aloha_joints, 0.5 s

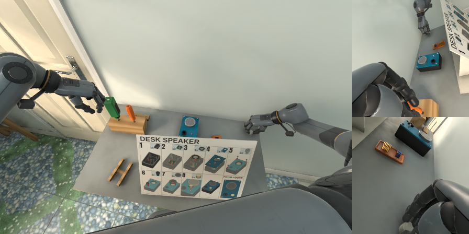R joints 16 67 -55 48 -34 55 63, 446 -500 21, 0 -1 -100, 51 86 0, 12, tips 17 32 124, 25 60 125, 6 60 125, -13 41 59. L joints 25 61 -15 118 92 -79 -32, 507 202 314, -1 0 -100, -25 97 0, 5, tips 17 -36 124, 24 -58 125, 6 -58 124, -13 -40 67. Torso joints 768. Base. Head -11 54. Camera 122 -15 733, 57 -12 -81, -20 -98 0
[0.434, 1.071, -0.267, 2.063, 1.607, -1.380, -0.552, 0.05, 0.017, -0.036, 0.124, 0.024, -0.058, 0.125, 0.006, -0.058, 0.124, -0.013, -0.040, 0.067, 0.274, 1.170, -0.952, 0.829, -0.596, 0.968, 1.103, 0.12, 0.017, 0.032, 0.124, 0.025, 0.060, 0.125, 0.006, 0.060, 0.125, -0.013, 0.041, 0.059, 0.768, 0.000, 0.000, 0.000, -0.200, 0.948]

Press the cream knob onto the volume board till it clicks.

[0.436, 1.070, -0.269, 2.060, 1.607, -1.381, -0.553, 0.06, 0.017, -0.036, 0.124, 0.024, -0.058, 0.125, 0.006, -0.058, 0.125, -0.014, -0.040, 0.067, 0.219, 1.406, -0.901, 1.227, -0.634, 0.864, 1.288, 0.00, 0.018, 0.047, 0.118, 0.024, 0.052, 0.122, 0.006, 0.051, 0.122, -0.013, 0.041, 0.057, 0.768, 0.000, 0.000, 0.000, -0.198, 0.947]
